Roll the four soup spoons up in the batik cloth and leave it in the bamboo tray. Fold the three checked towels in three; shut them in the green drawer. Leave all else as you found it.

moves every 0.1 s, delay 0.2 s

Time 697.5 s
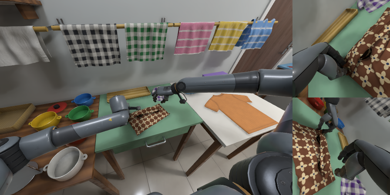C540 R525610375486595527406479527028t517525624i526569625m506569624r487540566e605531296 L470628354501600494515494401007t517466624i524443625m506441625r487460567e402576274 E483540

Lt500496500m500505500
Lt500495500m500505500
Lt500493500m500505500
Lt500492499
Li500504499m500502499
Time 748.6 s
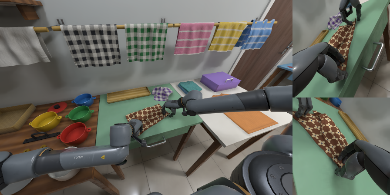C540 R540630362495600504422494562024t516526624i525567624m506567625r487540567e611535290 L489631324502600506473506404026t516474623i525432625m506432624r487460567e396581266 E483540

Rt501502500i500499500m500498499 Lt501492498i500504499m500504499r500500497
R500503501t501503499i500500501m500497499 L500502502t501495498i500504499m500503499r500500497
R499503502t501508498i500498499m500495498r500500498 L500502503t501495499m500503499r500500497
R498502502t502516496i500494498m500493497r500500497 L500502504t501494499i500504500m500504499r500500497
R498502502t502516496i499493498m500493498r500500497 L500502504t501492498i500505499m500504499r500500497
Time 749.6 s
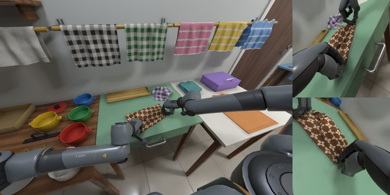C540 R539631363495600504422494562000t518546618i525559623m506555621r487540561e610535292 L489632326502600506473506404000t518457619i524443622m506445621r487459558e397581267 E483540

Rt500503500i500497500m500498500r500501498 L500503501t500497500i500503500m500501501r500499499
Rt500499501i500500501r500501498 Lt500500501i500502500m500500501r500499499
Rt500497502i500501501m500500501 Lt500502501i500501500m500499501r500499499
Rt500495502i500502501m500501501r500501499 Lt500503501i500501500
Rt499494502 Lt500504502i500500501m500498501r500500501
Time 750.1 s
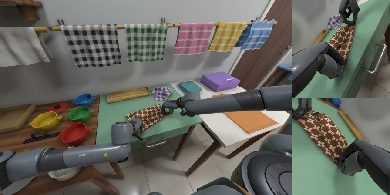C540 R539631363495600504422493562000t518545620i524556623m506554622r487541557e609536293 L489632327502600506473507404000t518457621i524443623m506445623r486457556e397581267 E483540

Rt499493502i500502501m500502501r500500501 Lt500505502i500499501r500501503
Rt499493503i500503502r500500503 Lr500501504
Rt499493503r500499504 Lt499505502m500499501r500501504
Rt500501500i500499500m500498500 Lt500498499i500502499m500503499r500501503
R502504500t501511496i500494498m500493498r500500501 L500504500t501489496i499507498m500507497r500500501
Rt503520491i499490496m500489495r500501498 L500503500t503480491i499512496m500511495r500500498
R502502501i499491496
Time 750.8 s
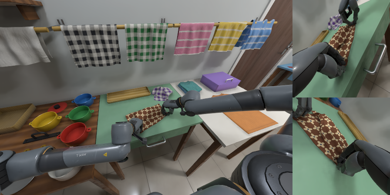C540 R538631364495600504422493562000t517542621i524556624m506555623r487541561e610536292 L489631327502600506474507404000t517458622i524443624m506443624r487459561e397581267 E483540

Rt502517492i499491497m500491496r500501497 Lt503480491i499512495m500509496r500499497
Ri499490496 L500502500i499513495
R501503500t503517492m500491495r500501498 Lr500499498
R501503500m500490495 Lt503480490m500509495
Rt502517492i499489496 Lt503479490
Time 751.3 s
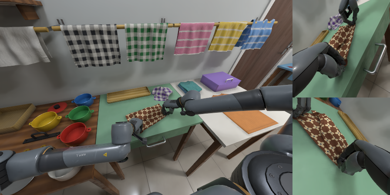C540 R539631363495600504422493562000t518547620i524555623m506552623r487543558e610535292 L489631327502600506474507404000t517456621i524444624m506447622r487458558e397581267 E483540

Lr500500499
Rt502518491i499488495
Rm500490494
hold
hold
Rm500491495
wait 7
Ri499487495
hold
hold
hold
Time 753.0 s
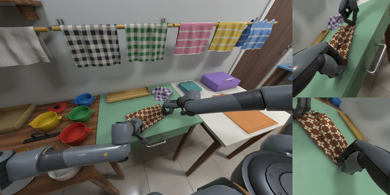C540 R539631363495600504422493562000t519547620i524556624m506549622r486543557e610535292 L489631327502600506474507404000t517456621i524444624m506447622r486457556e397581267 E483540

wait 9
Rm500493496
hold
hold
hold
R501501500 L499501500
R501499501 L499498501
R500496502 L498495502
R499492503 L498492502
R498491503 L497491502
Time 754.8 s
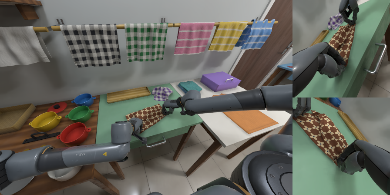C540 R539630363495600504422494562000t519548620i524556624m506548622r486543557e610535292 L489631327502600506474506404000t517456621i524444624m506447622r486457556e397581267 E483540

R498492504 L497491503
R498493505 L497491504
R497494505 L497492504
R497496503 L497494503
R498497502 L498496503
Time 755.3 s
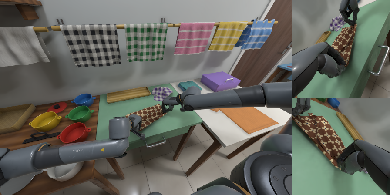C540 R538626365495600504422494562000t519548620i524556624m506548622r486543557e609534292 L488626328502600506473506404000t517456621i524444624m506447622r486457556e396578267 E483540

hold
hold
hold
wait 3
R499499501 L499498501
R499497502500500499500 L499496502499500501500
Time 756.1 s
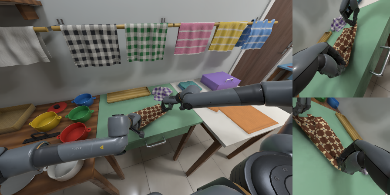C540 R537625366495600504422494562000t519548620i524556624m506548622r486543557e609534292 L487625330502600506473506404000t517456621i524444624m506447622r486457556e396577267 E483540

R498495504 L498494504
R497494505499500499500 L497493505498500500500
R496494506 L496493506
R496493506499499498500 L496492506499500500500
R497493505 L496492506499500501500
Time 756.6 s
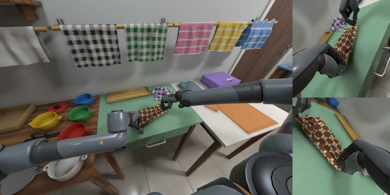C540 R536623368496600503422495562000t519548620i524556624m506548622r486543557e608533293 L486622331501600503473504404000t517456621i524444624m506447622r486457556e396575268 E483540

R497493505499500499500 L496493506498500501500
R498496504 L498495504
R498497503500500499500 L498497503
R499499501500500499500 L499498501
hold
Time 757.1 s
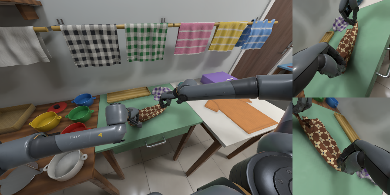C540 R535620371498600501421498562000t519548620i524556624m506548622r486543557e606532295 L484619334501600501473501404000t517456621i524444624m506447622r486457556e395572269 E483540

hold
R500500500
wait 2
R499498501 L499499502
R499497502 L498497503499500500500
R498495504499500499500 L497495505
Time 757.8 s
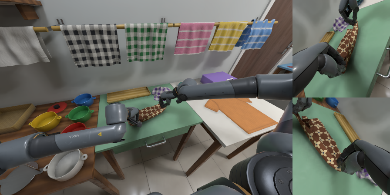C540 R534619371499600501421498562000t519548620i524556624m506548622r486543557e606532296 L484618334501600501473501404000t517456621i524444624m506447622r486457556e395572269 E483540

R497494506 L496493506499500501500
R496493507499500498500 L495493507498500501500
R497493507499500498500 L495493507e500491503
R497493506499500498500 L496493507498500500500e500491503
R497492506499500499500 L496493507498500500500e501493503
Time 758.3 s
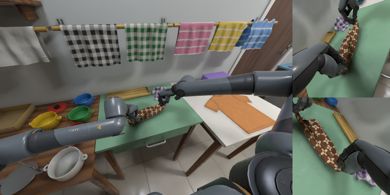C540 R533616374501600500421501562000t519548620i524556624m506548622r486543557e604532298 L482615337500600499473499404000t517456621i524444624m506447622r486457556e396570270 E483540

R496492506499500499500 L496494507498500501500e501494503
R496493507499500498500 L495494507
R496493507499500498500 L496493507498500500500
R496492507499500499500 L496494507498500500500
R496492507499500498500 L496494507498500501500
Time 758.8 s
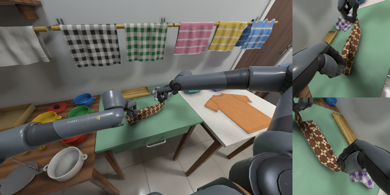C540 R531612377504600497422504562000t519548620i524556624m506548622r486543557e601531300 L480612341499600496473495404000t517456621i524444624m506447622r486457556e396566272 E483540

R496493506499500498500 L496494507
R497493506499500499500 L496495506499500501500
R497494505499500499500 L496496505498500500500
R498495504 L497497504
R498497502500500499500 L498498503
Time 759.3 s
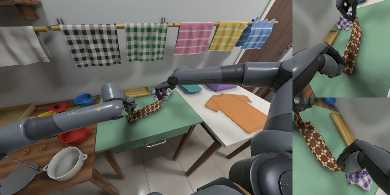C540 R529608381506600495422508562000t519548620i524556624m506548622r486543557e598530303 L478609345498600492473492404000t517456621i524444624m506447622r486457556e397563273 E483540

R499498501e497496501 L499499501500500501500
hold
hold
hold
hold
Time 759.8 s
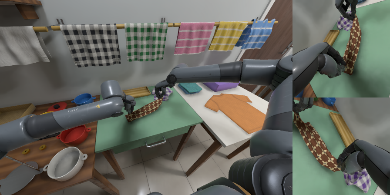C540 R529607382507600495422509562000t519548620i524556624m506548622r486543557e597529304 L477608346497600491473491404000t517456621i524444624m506447622r486457556e397562274 E483540

R500498501499500501500 L499498501500500499500
R499496502498500502500 L498496503499499498500
R498494504496500502500 L496495505498499496500
R497494506495500502500 L495494506498500495500
R496495508495500503500 L494495507498500495500
R495497508496501503500 L494497508498500495500
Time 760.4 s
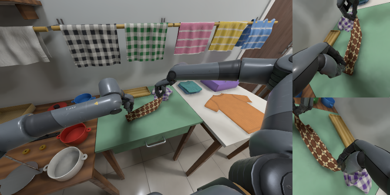C540 R528605383504599491422509562000t519548620i524556624m506548622r486543557e596529305 L476606347502599490474490404000t517456621i524444624m506447622r486457556e396562274 E483540

R495499508497501502500 L494499509497499496500
R495501507497500500500 L494502508496499498500
R495503508498500499500 L495503508497500499500
R494504508498500499500 L495503509497500499500i499514494
R494504508498500499500 L494503509497500499500
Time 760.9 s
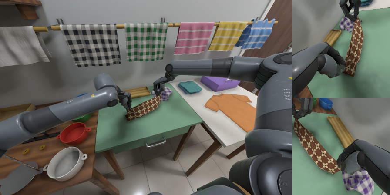C540 R525605387501599484422511561000t519548620i524556624m506548622r486543557e592531309 L473606351508598484474487404000t517456621i524444624m506447622r486457556e396562273 E483540

R495504508 L494504508497500499500
R496505507499500500500 L495505508497500500500
R496506506 L496505508497500500500
R496507506 L496506507497500499500
R496507506 L496507506498500499500
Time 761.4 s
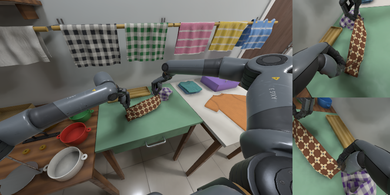C540 R523607391502598481422513561000t519548620i524556624m506548622r486543557e586533314 L470608356510597478473481405000t517456621i524444624m506447622r486457556e399563275 E483540

R497506505 L496507506498500499500e503498503
R497505504 L496506505498500500500
R498504503 L497504504499500500500
R499503502 L499503502
hold
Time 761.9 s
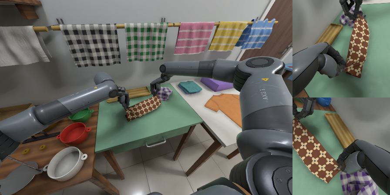C540 R521611394502598481422513561000t519548620i524556624m506547622r486543557e583536316 L468612359511596474473478406000t517456621i524444624m506447622r486457556e401562277 E483540

hold
hold
L499500500
L499501500499500500500
hold
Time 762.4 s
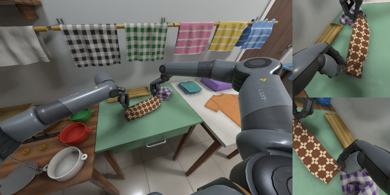C540 R521611394502598481422513561000t519548620i524556624m506547622r486543557e582536317 L468612360511596474473478406000t517456621i524444624m506447622r486457556e401563277 E483540

hold
hold
hold
hold
hold
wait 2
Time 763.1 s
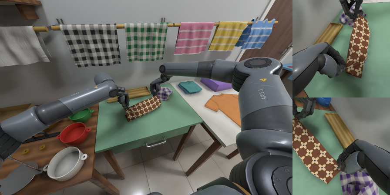C540 R521611394502598481422513561000t519548620i524556624m506547622r486543557e582536317 L468612360511596473473477407000t517456621i524444624m506447622r486457556e401563277 E483540

hold
hold
hold
hold
hold
hold
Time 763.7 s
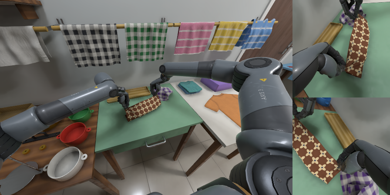C540 R521611394502598481422513561000t519548620i524556624m506547622r486543557e582536317 L468612360511596473473477407000t517456621i524444624m506448622r486457556e401563277 E483540

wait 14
R500502501 L499501501
R499504502499500500500e495501503 L498503502499500500500
R498506503498500500500e492501504 L498506504498500499500
R497508503498500499500 L497508505498500499500
R498510503498500499500 L496509505498500499500
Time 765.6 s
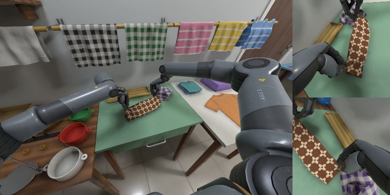C540 R521612395502598481422514561000t519548620i524556624m506547622r486543557e581537317 L467613360511596473473476407000t517456621i524444624m506448622r486457556e401563278 E483540

R498510503498500499500 L497509504498500499500
R498509502498500500500 L498509503498500500500
R499509501498500500500 L498509503498500500500
R499510501498500499500 L498509503498500499500
R499510501498500499500 L498510503498500499500
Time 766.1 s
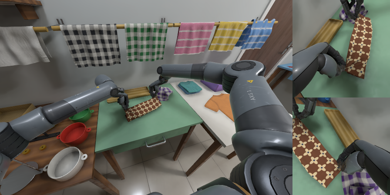C540 R520617396503597477422517560000t519548620i524556624m506547622r486543557e577540320 L466618362513594469472473408000t517456621i524444624m506448622r486457556e404565279 E483540

R499510501498500499500 L498510503498500499500
R499510501497500499500 L499510502498500500500
R500510501 L500510501498500500500
R500510500498500500500 L500510501498500499500
R501509499498500499500 L500509500498500499500
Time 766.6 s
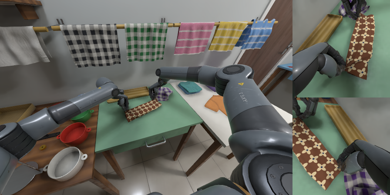C540 R519623397505596472422521559000t519548620i524556624m506547622r486543557e573544322 L465624364514593465472470409000t517456621i524444624m506448622r486457556e407567280 E483540

R501508498498500499500 L500508500498500500500
R501506498 L501506500498500500500
R501504499499500500500 L501504500
hold
hold
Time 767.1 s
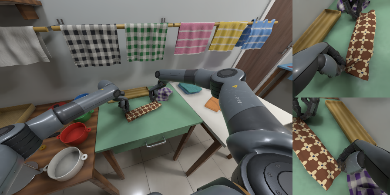C540 R520627396506595469423524559000t519548620i524556624m506547622r486543557e571547323 L466628364515591461472466410000t517456621i524444624m506448622r486457556e409569281 E483540

hold
hold
R499499501 L500499501i499514495
R498499502t501510496i499490496m500498498r500499502 L501499502t502486494i499510496m500505497r500501502
R497499502t499495501i500498499m500507501r500498506 L501499503t501501500i500501499m500497501r500501505
R497499502t498488503i500501500m500510503r500499507 L501499503t500508502i500497500m500494502r500503507
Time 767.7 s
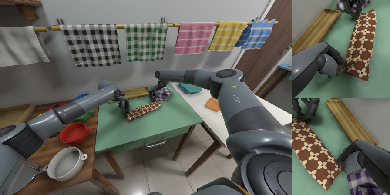C540 R520628396506595468423524559000t519548620i524556624m506547622r486543557e571548323 L466629364515591461472466410000t517456621i524444624m506448622r486457556e409569281 E483540

R497499502t498480504i501506500m500516503r500499506 L501498503t500515502i501492500m500489502r500502507
R498499501t498479504m500516503r500499505 L501498502t499516502i501491500m500490501r500500505
R499499500t499490501m500508501r500499503 Lt500508501i500495500m500495500
Rt500498500m500501500 Lt500501500m500499500
R500499500t500502500m500498500 Lr500500501
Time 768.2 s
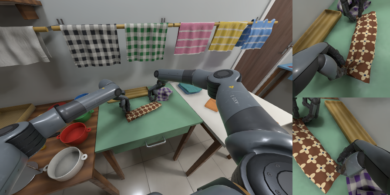C540 R518627397506595468423524558015t517531624i525562625m506563624r487541565e569548323 L466628365515591461472466410016t517469623i525437624m506437625r487460565e411569282 E483540

Rt500502500 Li500501500
Rm500499500
hold
L500500500
R500499500 L500499500
R500496501 L500496501
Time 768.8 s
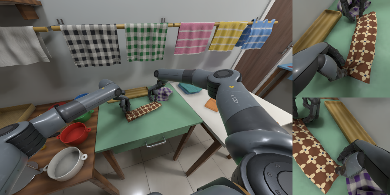C540 R518627397506595468423524558018t517530624i525564625m506564625r487540567e569548323 L466628365515591461472466410018t517470623i525436624m506436624r487460567e411569282 E483540

R500492502t500499500i500501500m500501500 L499492502500499500500t500501500i500499500m500499500
R500489502501501500500 L499489501501497501500
R501488501503503499500t500497500i500503500m500503500e506487497 L499488500503495502500t500503500i500497500m500497500
R501489499504504499500t500497500e508483496 L500489499504492504500
R501491499505504499500t500497500i500503500m500503500 L500491498505490505500t500504500i500496500m500496500
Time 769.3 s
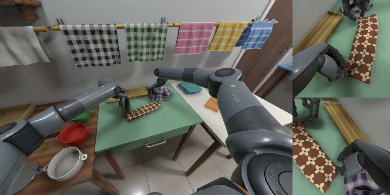C540 R518624398506595469423524560019t517529624i525565625m506565625r487540567e569547323 L466624366515591462475467409019t517471623i525435624m506435624r487460567e410568282 E483540

R501492499505505499500t500497500i500503500m500503500 L501492498505490505500t500504500i500496500
R502493498505505499500i500503500 L501493497505490505500t500504500i500496500m500496500
R502493498505505499500t500496500i500504500m500504500 L502493497505489505500t500504500i500496500m500497500
R501493498506505499500t500497500m500502500 L502494497505489505500t500504500m500496500
R501494497506505499500t500495500i500504500m500505500 L502494496505490505500t500504500i500497500m500496500e497494499
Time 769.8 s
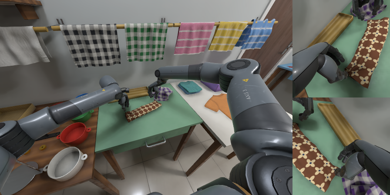C540 R519619398505597478429519568028t517525624i526569625m506569625r487540567e575539320 L466620366512596474495474404031t517477623i526430624m506430625r487460567e406565280 E483540

R502496495505504499500t500497500i500502500m500502500 L502495495505490505500t500504500i500497500m500496500
R503496495505504499500t500495500i500505500m500505500 L503496495505490505500t500504500i500496500m500496500
R502497495505505499500t500498500i500502500m500502500 L504497494505490505500t500503500i500496500
R502498494504505500500t500495500i500505500m500505500 L504497494505490505500t500504500i500496500m500497500
R502499494504503500500t500497500i500502500m500502500 L504499494504492504500i500497500m500497500
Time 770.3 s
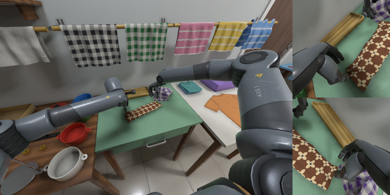C540 R520616396505599488436513576040t517519624i526575625m506575625r487540567e579532317 L467617364507599485516484403042t517483623i526424624m506423625r487460567e405564280 E483540

R501500495503502500500t500496500i500504500m500504500 L504500495503494503500t500503500
R500500496502502500500i500502500 L502500496502496502500
L501500498
L500500500500500501500
hold
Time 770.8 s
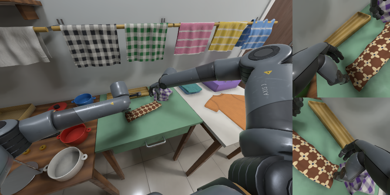C540 R520616394505600493440508580049t516514624i527580625m506580625r487540567e582528314 L469617361503600492529491405050t517486623i527421624m506420625r487460567e406564281 E483540

L500500500
Rt500498500i500502500m500501500 Lt500502500i500498500m500498500
R501499499 L501500498500499500500
R502499497501500500500t500497500i500503500m500503500 L502500497501498500500t500503500i500496500m500497500
R502500496502499501500t500496500i500504500m500504500 L504500496502498501500t500504500i500495500m500496500
R502500495503499502500e505497496 L505501495503497501500t500503500i500497500m500497500
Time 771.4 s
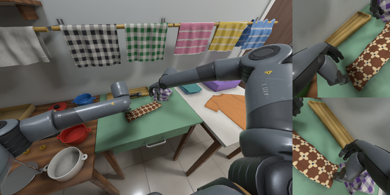C540 R521616394505600493440508580052t516512624i527581625m506581625r487540567e582528314 L469617361502600492529491405052t517488623i527419624m506419625r487460567e406564281 E483540

R503501495503500502500t500494500i501505500m500505500e505496495 L505501495503496501500t500507500i501494500m500493500
R503501495502500502500t500497500i500503500m500503500e507499495 L504502495503496501500t500503500i500498500m500497500
R502502495502499503500t500492500i501507500m500507500e509503496 L504502496504496501500t500507500i501493500m500493500
R502503495503499503500t501496500i500503500m500503500e510505496 L504503496503496501500t500502500i500498500m500498500
R501504496t501492500i501507500m500508500e507504497 L504504496t500507500i501493500m500493500
